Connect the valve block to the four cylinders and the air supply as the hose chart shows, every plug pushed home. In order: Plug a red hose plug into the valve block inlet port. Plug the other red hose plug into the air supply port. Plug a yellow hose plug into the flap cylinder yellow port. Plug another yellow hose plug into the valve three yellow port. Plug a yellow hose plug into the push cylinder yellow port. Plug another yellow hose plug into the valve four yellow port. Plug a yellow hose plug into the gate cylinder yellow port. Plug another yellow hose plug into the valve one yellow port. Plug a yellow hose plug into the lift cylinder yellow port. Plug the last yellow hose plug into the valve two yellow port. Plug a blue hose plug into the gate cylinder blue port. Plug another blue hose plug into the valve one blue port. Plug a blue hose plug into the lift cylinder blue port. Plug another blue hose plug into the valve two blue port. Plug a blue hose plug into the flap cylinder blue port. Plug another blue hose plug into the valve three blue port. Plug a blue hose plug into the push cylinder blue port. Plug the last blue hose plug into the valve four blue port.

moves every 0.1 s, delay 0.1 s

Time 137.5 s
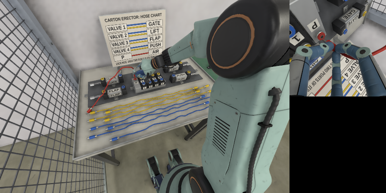C553 R487610377427562529448423536008t500482647i506499643m489503646e543519288 E483553

R500505500
R500505500
R501506499
R501506499
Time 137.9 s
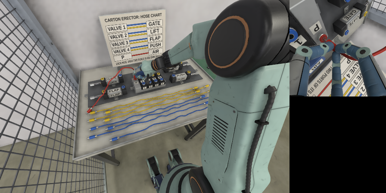C553 R487612377427561529450422537008t500482647i506500643m489503646e543520290 E483553

R501506500
R501507500
R501508500
hold
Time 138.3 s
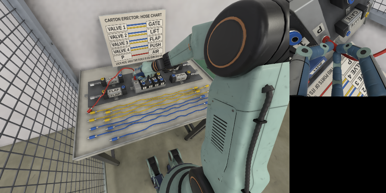C553 R488614377427561530450422537008t500482647i506502644m489505646e543521291 E483553

hold
hold
hold
R500507500i483497490
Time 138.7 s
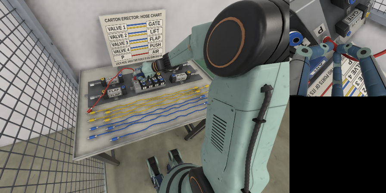C553 R488614377427561530450422537008t500482647i506502644m489505646e543521291 E483553

R501510500
R501513499
R501514499
R502516500
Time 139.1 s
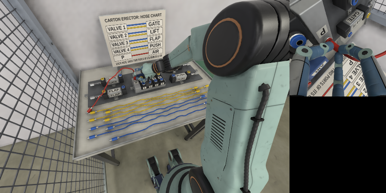C553 R488616377426561530450421536011t500482647i507507645m489509647e543521292 E483553

R502515500
R501517500i485493491
R501518501
R500518501i485489491
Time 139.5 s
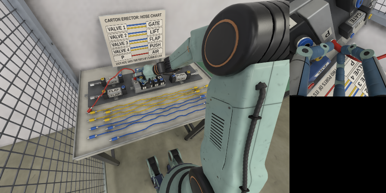C553 R489618376426560530451421536016t500484646i508512646m490514647e543522294 E483553

Rm511486493
Rt500495502
hold
R498514502
R495506503
R493496503
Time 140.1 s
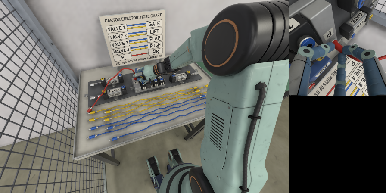C553 R490618376426560530450421536018t500484647i508514646m491516647e543522294 E483553

R493489503t500500499
R495487502t500502499i486495493m512492494
R497490501i488500494
R499494501i489500495m512499495
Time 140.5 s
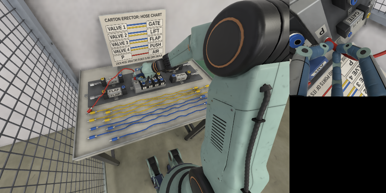C553 R488614376427562529449422537007t500482647i506501644m490502646e543521291 E483553

Ri489497494m511499495
R500499500i489496493m511498494
hold
hold
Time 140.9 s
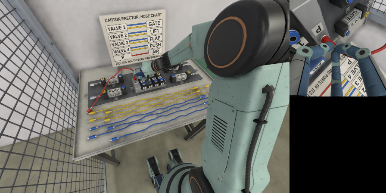C553 R487613377427562529449422537005t500483647i505500644m491499645e543521290 E483553

R502499499t500502500i510509504m494508502
R505497498i512510504m493509503
R510494496i513511505m492510503
R514492493i505504502m498504501
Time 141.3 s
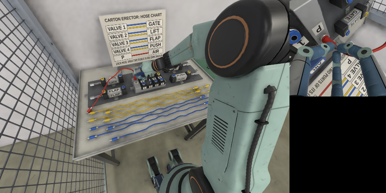C553 R488612376427561529450422537011t500484647i511506646m488505646e544520290 E483553

R516489490498501500500i499500500m501501500
R514487486495503500500i497498499m502499499
R504487479490505499500
R490488474485508500500
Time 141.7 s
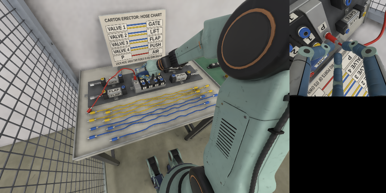C553 R495608372427562529451423541017t500485647i515509647m486509647e546517284 E483553

R478490470480510500500
R472492468476512500500
R469493468476513500500
R467494468476513499500
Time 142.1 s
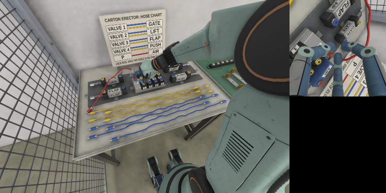C553 R487603359431570521458439567015t500485647i514508647m487508646e545512274 E483553

R466494468476513498500
R466496470476514498500
R464497472476515497500
R463499474477515496500
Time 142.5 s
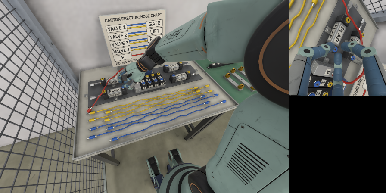C553 R473601345437577509473468591015t500485647i514508647m487508646e544511270 E483553

R461501476478516496500
R459503478478516495500
R458504480478516494500
R457506483479517493500
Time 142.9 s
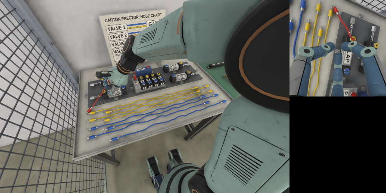C553 R456602334444583496495501600015t500485647i514508647m487508646e538513273 E483553

R456508485480518492500
R456509487481517491500
R459511488482516491500
R464514490484515492500
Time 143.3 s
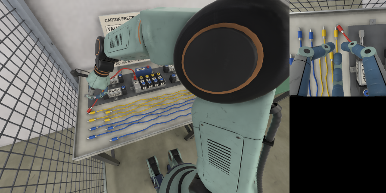C553 R437605327453587484522529593015t500485647i514508647m487508646e526519280 E483553

R473519495488511495500
R483524499492507497500
R492528503
R498529505
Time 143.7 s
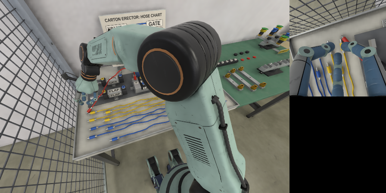C553 R426613324458587476541542581015t500485647i514508647m487508646e515528286 E483553

R500526505
R500519504500501500500
R500510502
hold
